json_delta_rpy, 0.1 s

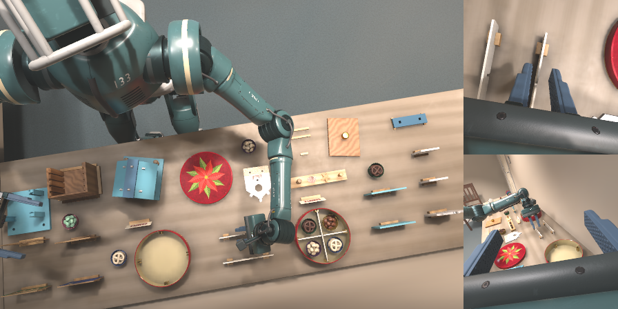R 448 -177 371, 27 96 -9, 96 -27 1, 110. L 502 320 65, 4 -50 -86, -100 -10 1, 24. Base. Camera 465 300 1182, -20 1 -98, 6 100 0

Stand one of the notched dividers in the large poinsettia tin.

{"left": {"position": {"x": -0.3, "y": -3.3, "z": -9.9}, "grip": 0.18}}
